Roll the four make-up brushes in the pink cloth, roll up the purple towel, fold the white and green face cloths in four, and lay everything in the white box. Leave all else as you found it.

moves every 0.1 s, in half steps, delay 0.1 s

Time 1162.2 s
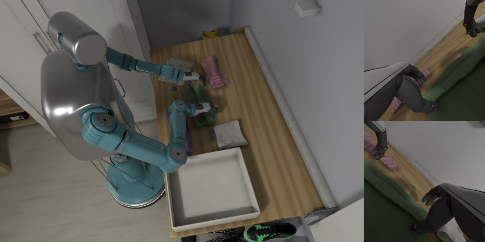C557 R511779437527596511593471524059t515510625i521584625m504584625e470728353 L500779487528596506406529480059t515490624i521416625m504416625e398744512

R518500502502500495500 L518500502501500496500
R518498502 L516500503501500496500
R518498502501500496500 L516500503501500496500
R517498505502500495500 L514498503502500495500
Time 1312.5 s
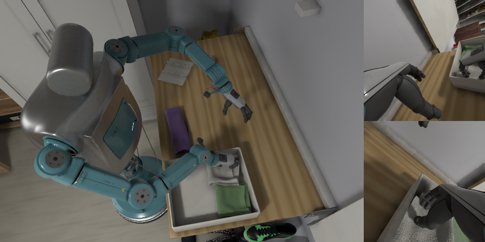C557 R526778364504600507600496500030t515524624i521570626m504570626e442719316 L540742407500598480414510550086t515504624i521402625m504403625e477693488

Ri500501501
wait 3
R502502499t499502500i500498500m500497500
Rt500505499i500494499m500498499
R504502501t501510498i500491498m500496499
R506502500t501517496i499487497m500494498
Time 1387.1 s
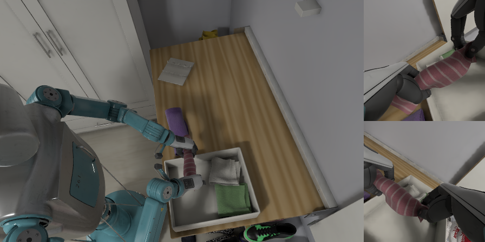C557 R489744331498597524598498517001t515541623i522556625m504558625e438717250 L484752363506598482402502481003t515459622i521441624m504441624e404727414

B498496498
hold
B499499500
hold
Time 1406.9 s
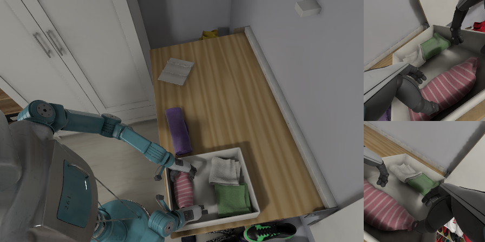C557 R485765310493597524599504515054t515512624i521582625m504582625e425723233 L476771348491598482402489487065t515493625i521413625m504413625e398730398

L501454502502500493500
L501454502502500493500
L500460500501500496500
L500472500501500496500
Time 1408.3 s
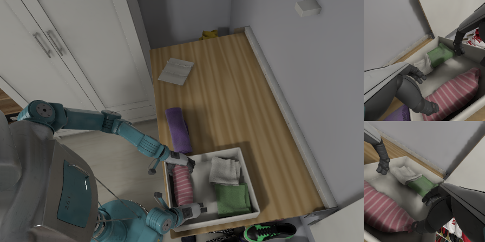C557 R484758313496597522599501514060t515510624i521584625m504584625e426722234 L475756352500599484401498487070t515496625i521411625m504410625e398728402

R487466530 L489482527502500495500
R488480532497500497500t500495500i500504500m500504500e513494523 L489490529t500504500i500496500m500497500
R487488534497500497500 L488496532501498497500
R487496534497500497500t501495500i500504500m500504500 L487500534t500504500i500497500m501496500
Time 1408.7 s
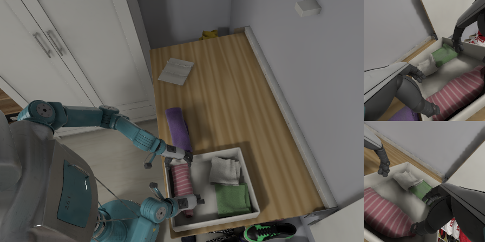C557 R482755319498598520599499514068t515505624i521588625m504588625e429721239 L473754358502599485401500486078t515500625i521406625m504407625e395726408

R486500537497500499500i500503500m500504500 L487500534501500497500i500498500
R486498537497500497500t500496500i500504500m500505500 L488500536t500503500i500496500m500496500
R483498540497500497500t500497500i500504500 L486500537502498499500t500502500i500497500
R481498541t500495500i500505500m500504500 L484500538501498497500t500503500i500496500m500496500
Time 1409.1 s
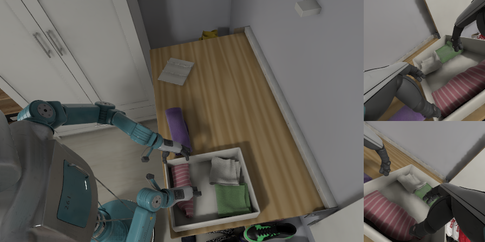C557 R479754326500598518599498514077t515501624i521593625m504593625e429722246 L470754365503599486401501486085t515503625i521403625m504403625e390726414

R481500543497500499500m500503500 L482500538
R480500545497498499500t500495500i500504500m500505500 L483500542t500504500i500497500m500496500
R478500546497498497500i500503500 L481500543502498499500
R476498547t500496500i500505500m500505500 L482500545t500504499i500497500m500497500
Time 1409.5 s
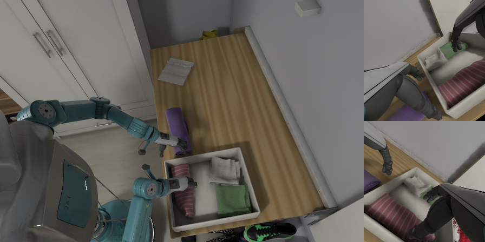C557 R474754337501599516599496515088t515495624i521598625m504598626e429723255 L466754374505599487401503485094t515508624i522399625m504399625e383724420

R475498549t500496500m500504500e502496542 L480500545
R474500552497498499500t500496500i500504500m500505500 L481500547500498500500t500503499i500497499m500496500
R475500554t500496499i500503499m501504499 L479502548m500497500
R477500549t500496499i500504499m501505500 L479502543500498500500t500502499i500498499m500497500
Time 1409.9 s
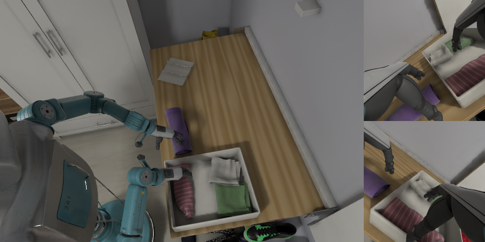C557 R469754346502599515599496516096t515491624i522604625m504603625e429723264 L462754383505599487401503484096t515510623i521398625m504395625e376720427

R480500539500498500500 L485500535
R488500526m500502500 L491500522
hold
hold
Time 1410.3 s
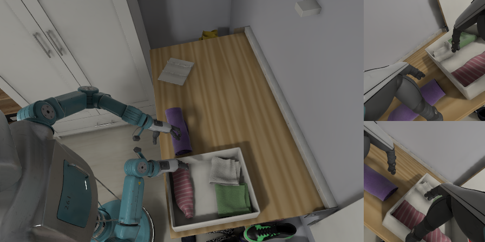C557 R467754352501599515599496516096t515488623i522606624m504606625e428722269 L460754388506599487401503483096t515512623i521399626m504394625e372717431

hold
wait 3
B501503500
B504512501
B509525503
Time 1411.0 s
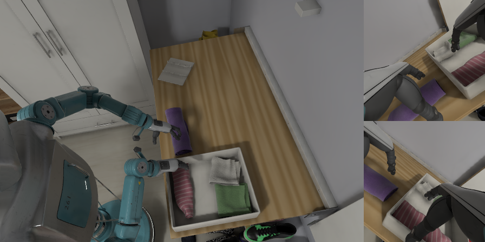C557 R467754353501599515599496517096t515488623i522606624m504606625e428722271 L460754390506599487402503483096t515512623i521399626m504394625e373717433

B514538505
B517548507
B519553507
B520555507
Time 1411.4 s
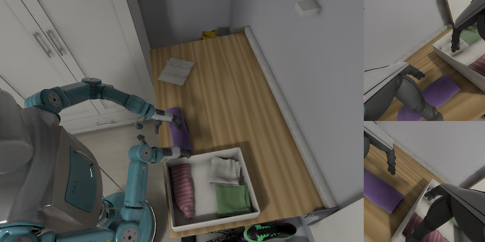C557 R470754373501599515598496518096t515488623i522606624m504606625e433722293 L463754409506599487402503481096t515512623i521399626m504394625e375717453

B519552507
B516546506
B513536505
B509524503
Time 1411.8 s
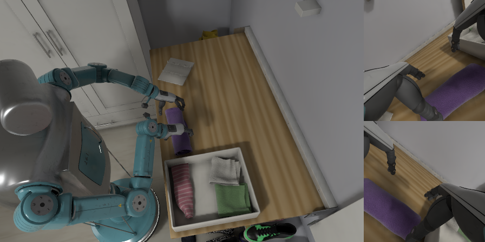C557 R473754398501599515598496520096t515488623i522606624m504606625e438722316 L466754434506599487402503480096t515512623i521399626m504394625e376717475

B504510501
hold
hold
hold
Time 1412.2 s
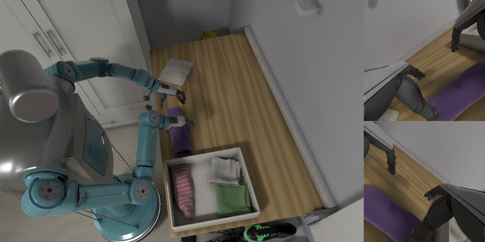C557 R474754402501599515598496520096t515488623i522606624m504606625e438722319 L466754439506599487402503479096t515512623i521399626m504394625e377717477

hold
hold
hold
hold
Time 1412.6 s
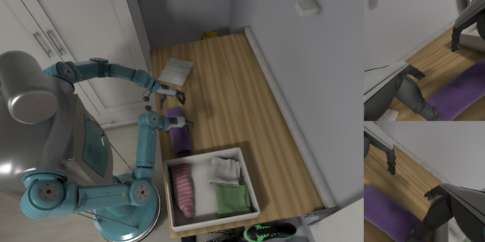C557 R474754402501599515598496520096t515488623i522606624m504606625e438722319 L466754439506599487402503479096t515512623i521399626m504394625e377717477

hold
hold
hold
hold
hold
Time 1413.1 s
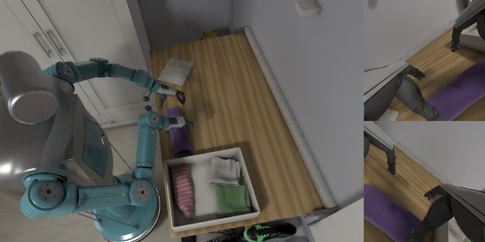C557 R474754403501599515598496520096t515488623i522606624m504606625e438722319 L466754439506599487402503479096t515512623i521398626m504394625e377717477

hold
hold
hold
hold
hold
hold
hold
hold
hold
hold
hold
hold
Li500496499
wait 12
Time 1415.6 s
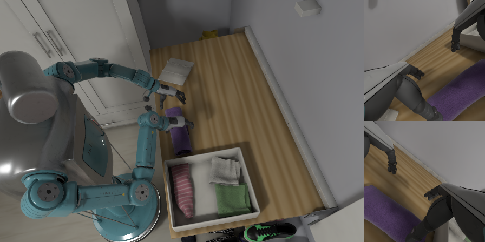C557 R474754403501599515598496520096t515488623i522606624m504606625e438722319 L466754439506599487402503479096t515512623i522394624m504394625e377717477

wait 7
R499510498 L499510498
R501522496 L499522496
R500536494 L500536494
R499544492499500503500 L500544494
R499548492 L499546492
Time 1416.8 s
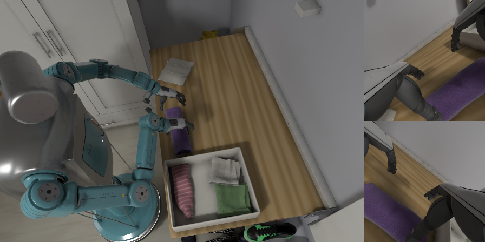C557 R474761401500599515598497520096t515488623i522606624m504606625e437724317 L466761438506599487402503479096t515512623i522394624m504394625e376720476

R500544494 L500544494501500502500
R500542494 L500542494
R501538496 L501538496
R501534497 L499534498500498500500
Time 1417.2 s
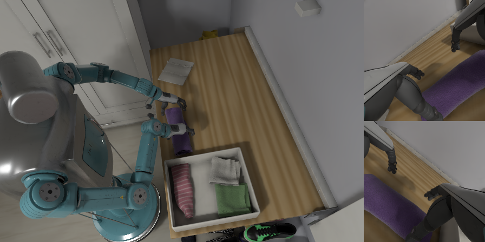C557 R474769400500599514598497521096t515488623i522606624m504606625e434727316 L466770436505599487402502479096t515512623i522394624m504394625e375723473

R499530498 L499530498
R499528498 L500530500
R500528500e500500500 L500528500
R500528500e501500502 L498526501
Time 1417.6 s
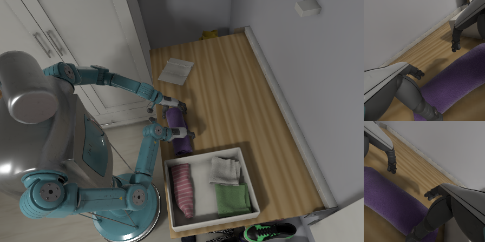C557 R474776400500599514598497520096t515488623i522606624m504606625e433728316 L466776436505599487402502478096t515512623i522394624m504394625e374725471

R500524500e497502503 L500524500
R500522500 L500522500
R500520500 L500520500
R500520500 L500518500
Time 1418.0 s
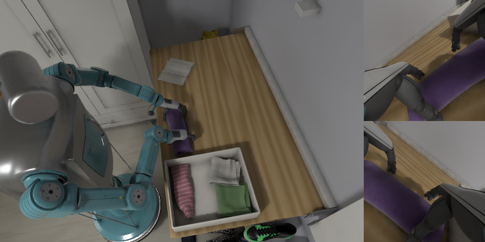C557 R474780400500599514598497520096t515488623i522606624m504606625e432729316 L466780436505599487402502479096t515512623i522394624m504394625e374727469

R498516501 L500516500
R500512500 L500512500
L500508500
R501502502 L500504500
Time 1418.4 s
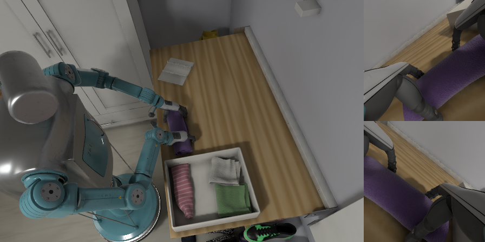C557 R474783400500599514598497520096t515488623i522606624m504606625e431729317 L466783436505599487402502478096t515512623i522394624m504394625e373727468

hold
hold
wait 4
Ri500499500
R500502500
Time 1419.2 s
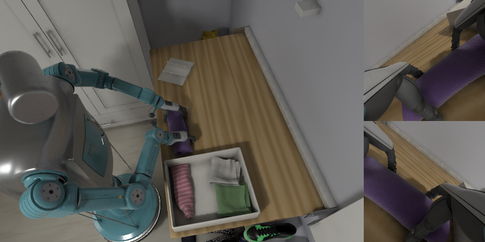C557 R474783400500599515598497520096t515488623i522605624m504606625e431729317 L466783436505599487402502478096t515512623i522394624m504394625e373727468

R500504500
hold
R500502500
R500502500
R500504500
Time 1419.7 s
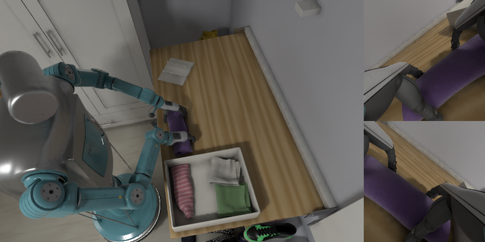C557 R474784400500599515598497521096t515488623i522605624m504606625e431729317 L466783436505599487402502478096t515512623i522394624m504394625e373727468

hold
R500504500
Rm500499500
hold
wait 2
